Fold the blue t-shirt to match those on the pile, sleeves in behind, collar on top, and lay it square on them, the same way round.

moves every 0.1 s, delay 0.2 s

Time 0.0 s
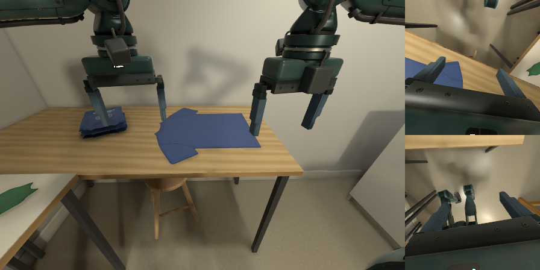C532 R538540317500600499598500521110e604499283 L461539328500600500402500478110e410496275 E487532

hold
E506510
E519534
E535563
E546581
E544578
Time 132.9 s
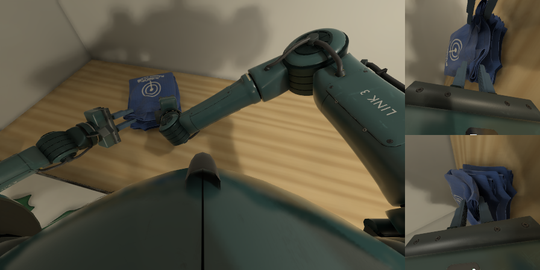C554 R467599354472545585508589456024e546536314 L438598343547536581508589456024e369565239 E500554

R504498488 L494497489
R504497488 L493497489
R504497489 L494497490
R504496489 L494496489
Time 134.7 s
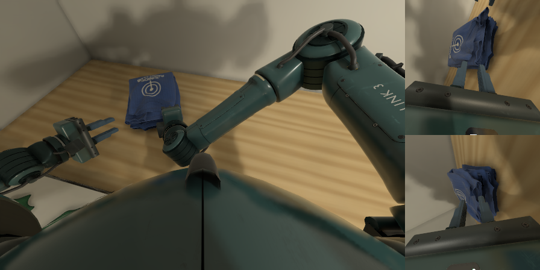C554 R472594338472545585508589456027e549533314 L429593329547536581509589456024e367553222 E500554

R483502496503500501500e480504497
R485502498503500501500
R485501499504500501500
R486502500e483501496
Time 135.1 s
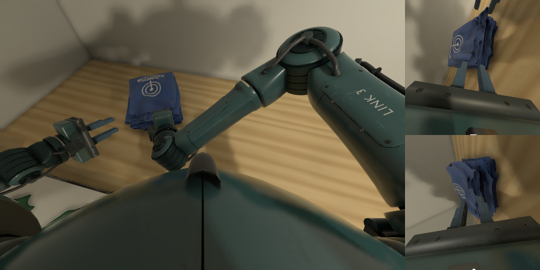C554 R465595336472542586508591459024e542535313 L429593329547536581509589456024e367553222 E500554

R487502501503500501500e485500496
R488501503e488500497 Le501502499
R490502504502500500500e490501497
R491502505e490500497
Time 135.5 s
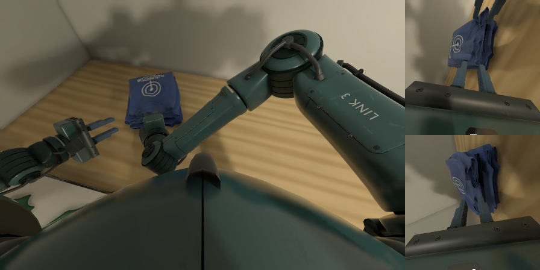C554 R460595336471537588507593463024e535536312 L429593329547536581509589455024e367553222 E500554

R491502506502499500500
R492502507
R494502508501500500500
R496501505
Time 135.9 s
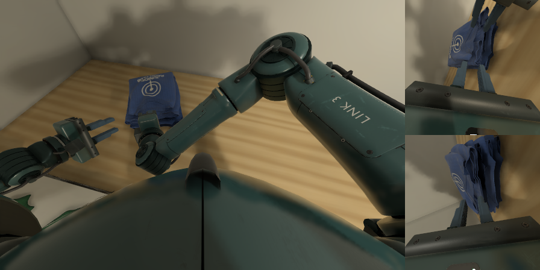C554 R455596338471535589507594465024e531536311 L429593329547536581509589456024e367554222 E500554

hold
R500500500
hold
hold
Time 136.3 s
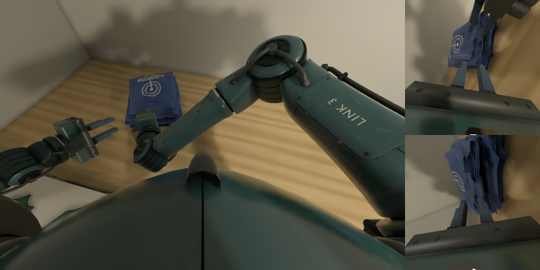C554 R454597341471534589507594466024e530537310 L429593329547536581509589456024e367554222 E500554

hold
R499502504e497498499
R499504508e497498499
R498504510e497499499
R498503509e500502500
R498502508e500502500
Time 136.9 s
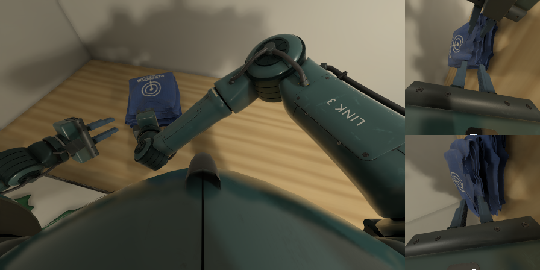C554 R453598343471534589507594466024e530537310 L429593329547536581509589456024e367554222 E500554

R499502508e500501500
R499502508e498499499
R499502508
R499502507
